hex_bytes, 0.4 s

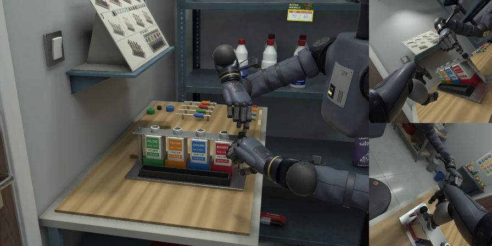R 169 432 1116, 1 100 -2, 29 -2 -96, 15, tips 15 26 125, 15 68 126, 6 45 70, -10 40 64, -21 38 57. L 129 461 936, -48 64 60, 40 77 -50, 24, tips 15 -20 124, 15 -74 126, 7 -43 74, -10 -40 66, -22 -39 60. Base. Camera 610, 0 35 94, 100 1 0

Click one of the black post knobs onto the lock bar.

8017FD81881C7F8800F257F58508008077998038047F282C8007FD8117FB80581D800800800800800800C11800800800800800800800800800800800800800800800800800800
